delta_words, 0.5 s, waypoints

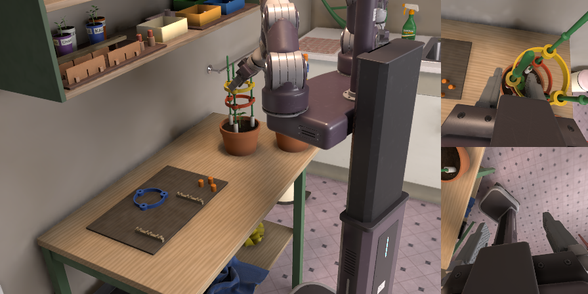R 531 576 1687, 0 100 0, 99 0 15, 94. L 22 656 1746, -56 73 38, 56 1 83, 42. Base. Camera 977, -3 47 88, 100 6 0

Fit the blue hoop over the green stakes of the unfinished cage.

R right 1 near 1 tipaway 0 L right 17 up 5 near 59 tipnear 3 cw 3 tipleft 3 B500500500
